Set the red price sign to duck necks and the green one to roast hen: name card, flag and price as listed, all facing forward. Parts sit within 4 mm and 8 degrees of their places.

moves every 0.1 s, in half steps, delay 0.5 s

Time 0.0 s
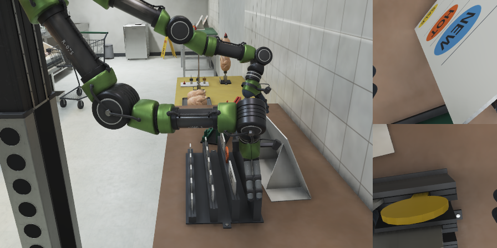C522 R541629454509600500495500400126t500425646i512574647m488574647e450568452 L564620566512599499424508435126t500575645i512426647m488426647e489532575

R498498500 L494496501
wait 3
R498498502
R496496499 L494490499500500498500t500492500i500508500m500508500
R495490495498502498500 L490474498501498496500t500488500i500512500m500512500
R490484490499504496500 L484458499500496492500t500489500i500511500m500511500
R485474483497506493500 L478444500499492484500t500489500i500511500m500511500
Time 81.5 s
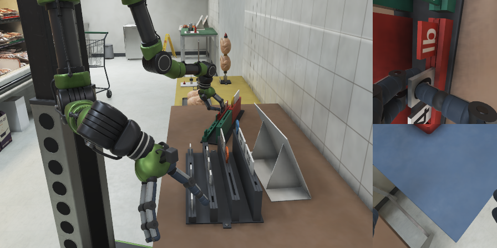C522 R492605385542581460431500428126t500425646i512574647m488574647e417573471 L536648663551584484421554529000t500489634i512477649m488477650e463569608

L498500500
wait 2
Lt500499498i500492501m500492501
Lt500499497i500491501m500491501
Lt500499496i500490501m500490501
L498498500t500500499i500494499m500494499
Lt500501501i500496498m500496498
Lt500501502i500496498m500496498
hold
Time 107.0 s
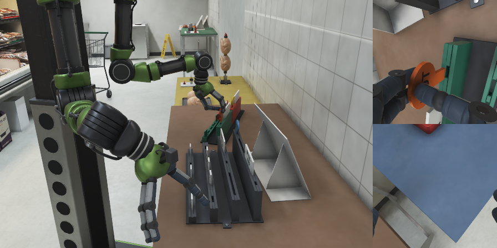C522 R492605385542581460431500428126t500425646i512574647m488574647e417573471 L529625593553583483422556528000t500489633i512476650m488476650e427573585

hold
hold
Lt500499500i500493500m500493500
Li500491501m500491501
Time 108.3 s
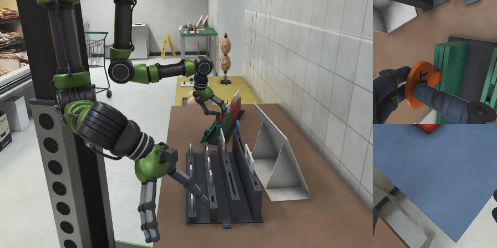C522 R492605385542581460431500428126t500425646i512574647m488574647e417573471 L529629593553583483422556528007t500488633i512465650m488465650e427573585

Li500499499m500499499
hold
hold
L495480503
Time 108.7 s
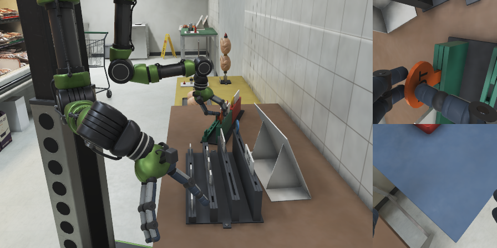C522 R491605385542581460431500428126t500425646i512574647m488574647e417573471 L528629593553583483422556528011t500489633i512460648m488460648e427573585

L491462502
L488450498
L486452487
L481464460
L476476430
L470488399498498502500
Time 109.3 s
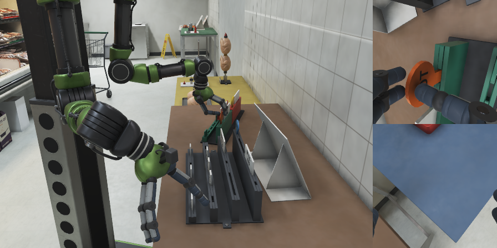C522 R492605385542581460431500428126t500425646i512574647m488574647e417573471 L528627593553583483422556528012t500489633i512459647m488459647e427573585

L466494378498496502500
L462498367496494501500
L461502362496494499500
L461504362496494499500
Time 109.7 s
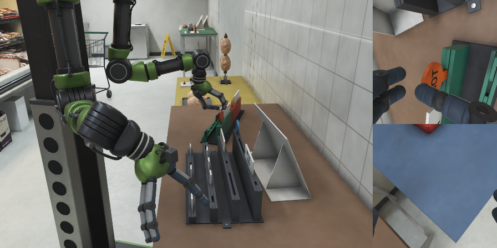C522 R492605385542581460431500428126t500425646i512574647m488574647e417573471 L526621588553583484422556528012t500489633i512459647m488459647e424572586

L461506360496492501500
L461508360494490501500
L461510360494490501500
L461512360494488501500
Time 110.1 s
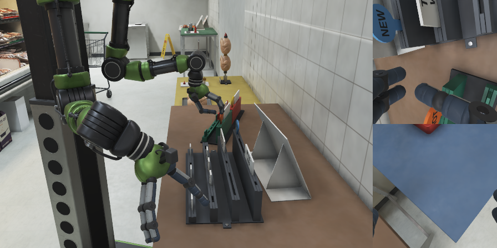C522 R491605385542581460431500428126t500425646i512574647m488574647e417573471 L521620568554583485421556525012t500489633i512459647m488459647e421571592

L459514360492486500500
L459516360491484502500
L459518360491482502500
L461520360491482502500
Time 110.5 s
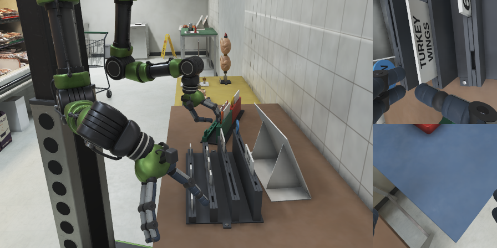C522 R492605385542581460431500428126t500425646i512574647m488574647e417573471 L515622546554583486420556520012t500489633i512459647m488459647e427572597

L461522360491484502500
L461524360491486502500
L463524361494486501500
L463526363494488501500
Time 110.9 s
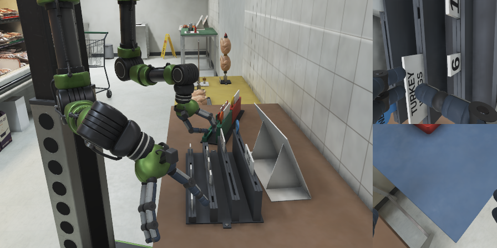C522 R492605385542581460431500428126t500425646i512574647m488574647e417573471 L510624524555582488418556511012t500489633i512459647m488459647e437574594

L463526363496490501500
L460526364496492501500
L462528365496494501500
L462528367496494501500
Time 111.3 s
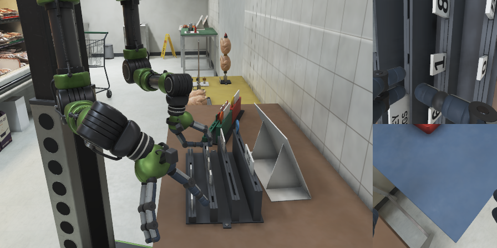C522 R491605385542581460431500428126t500425646i512574647m488574647e417573471 L504628502556582490417556502012t500489633i512459647m488459647e445574582

L465530373496496501500
L469530392
L475528418498498502500
L483520450
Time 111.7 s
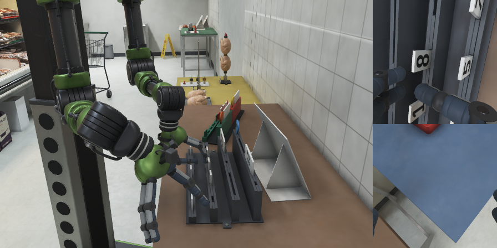C522 R491606385542581460431500428126t500425646i512574647m488574647e417573471 L499633480556582492417556497012t500489633i512459647m488459647e451571565

L490510476
hold
L498500500
hold
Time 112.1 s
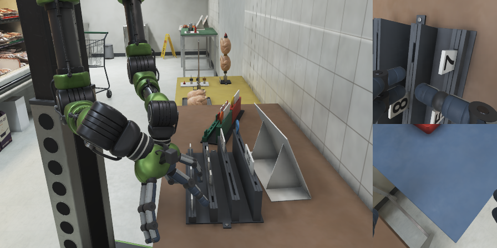C522 R491606385542582460431500428126t500425646i512574647m488574647e417573471 L494638461556582492417556494012t500489633i512459647m488459647e454565548

hold
hold
L498512502
L497528504
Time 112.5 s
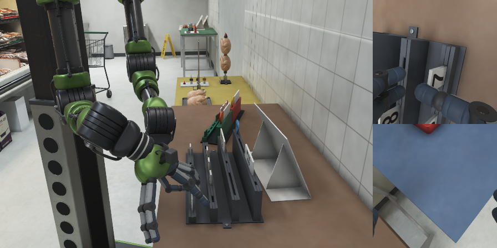C522 R491605385542581460431500428126t500425646i512574647m488574647e417573471 L493639458556583492417556493012t500489633i512459647m488459647e454563544

L497542504
L497546504
L502540502
L504532503
L506520503
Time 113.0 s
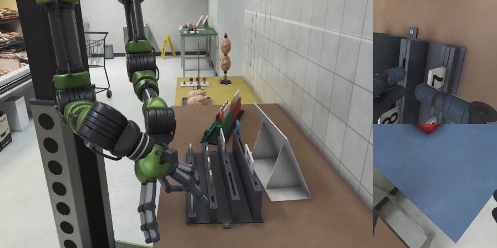C522 R491606385542581460431500428126t500425646i512574647m488574647e417573471 L493640457556583492417555494012t500489633i512459647m488459647e454563544

hold
hold
hold
hold
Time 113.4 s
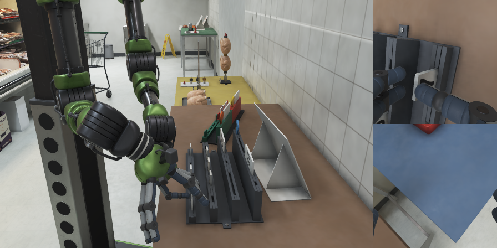C522 R491606385542581460431500428126t500425646i512574647m488574647e417573471 L493647458556583492417556494012t500489633i512459647m488459647e455561541

hold
Li500508500m500508500
Li500504502m500504502
Li500504502m500504502
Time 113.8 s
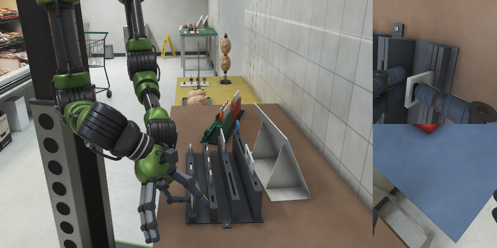C522 R491606385542581460431500428126t500425646i512574647m488574647e417573471 L494649458556583492417555493012t500489633i512459647m488459647e456560540

Li500504502m500504502
Li500505501m500505501
Li500506501m500506501
Li500507500m500507500
Li500507500m500507500
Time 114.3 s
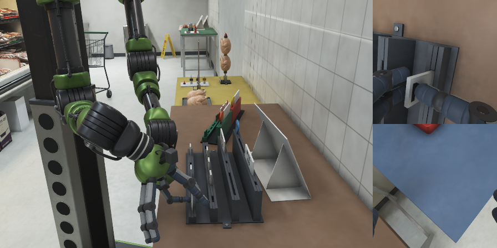C522 R491606385542581460431500428126t500425646i512574647m488574647e417573471 L494649458556583492417555494008t500489633i512463648m488463648e456560540

Li500507500m500507500
Li500507500m500507500
Li500507499m500507499
Lt500499500i500508499m500508499
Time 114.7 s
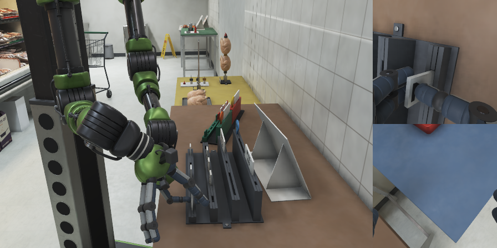C522 R491606385542581460431500428126t500425646i512574647m488574647e417573471 L494649458556583492417555494002t500489633i512470649m488470649e456560540

Li500509498m500508498
Lt500498499m500508498
L498488502t500497498
L498470502t500496497
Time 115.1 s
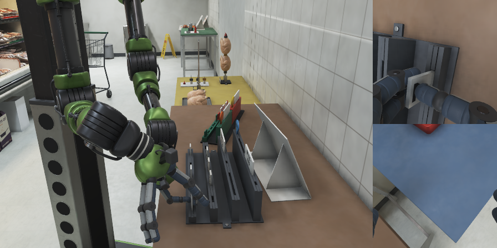C522 R491606385542581460431500428126t500425646i512574647m488574647e417573471 L494649458556583492417556493000t500489633i512476649m488476649e456560540

L500444508t500495496
L501422525500502500500
L506412552
L513414584500504498500
L518426611500506498500
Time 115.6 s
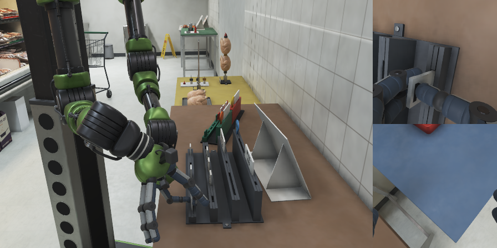C522 R491606385542581460431500428126t500425646i512574647m488574647e417573471 L494649458556583492417556494000t500489634i512477649m488477649e455561541

L522440630500506498500
L523454639500506498500
L524464645500506498500
L524472645500508498500
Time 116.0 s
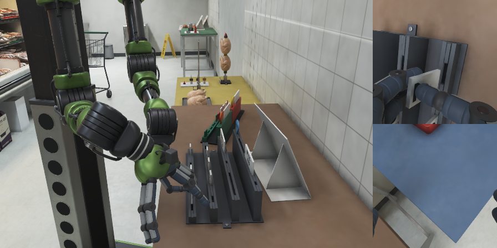C522 R491606385542581460431500428126t500425646i512574647m488574647e417573471 L494637461556583491417555494000t500489633i512477649m488477649e453566551

L523478647500508498500
L523484647500508498500
L523486647502508498500
L523488647502508498500
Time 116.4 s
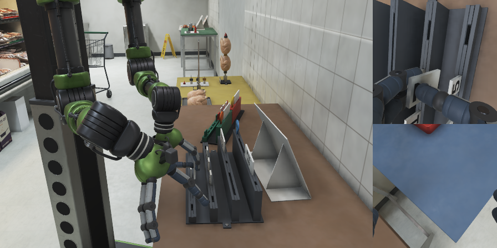C522 R491605385542581460431500428126t500425646i512574647m488574647e417573471 L498628481556582489417556497000t500489633i512477649m488477649e449572571

L523490647502508500500
L523492647500508500500
L525494647500506498500
L523496647500506498500
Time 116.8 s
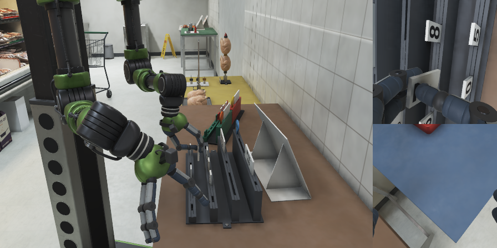C522 R491605385542581460431500428126t500425646i512574647m488574647e417573471 L501625504555582486417556501000t500489633i512477649m488477649e442574588

L524498645500508498500
L524500645502508498500
L526500645502508498500
L525502647502508498500
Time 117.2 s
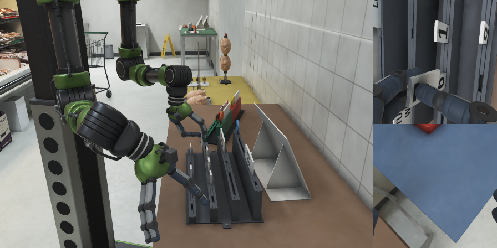C522 R491605385542581460431500428126t500425646i512574647m488574647e417573471 L505623527554582484417556505000t500489633i512477649m488477649e430572600

L525504647
L526506645502506500500
L526508645502506500500
L527510648502508500500
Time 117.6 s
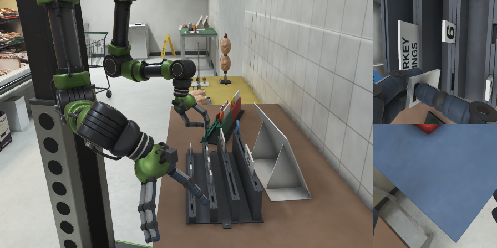C522 R491605385542581460431500428126t500425646i512574647m488574647e417573471 L509623549554582481418556509000t500489633i512477649m488477649e417570600

L527512648502508500500
L529516648502508500500
L528520646502508500500
L530524646502508500500
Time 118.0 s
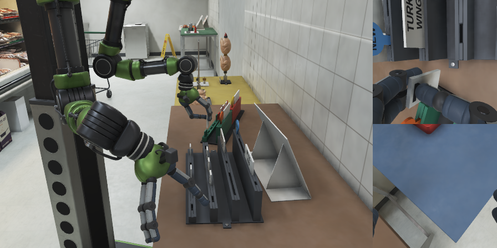C522 R491605385542581460431500428126t500425646i512574647m488574647e417573471 L513623572553582479418556512000t500489633i512477649m488477649e412569588

L530528646
L528538642502506500500
L527552635502506500500
L523562614502506500500
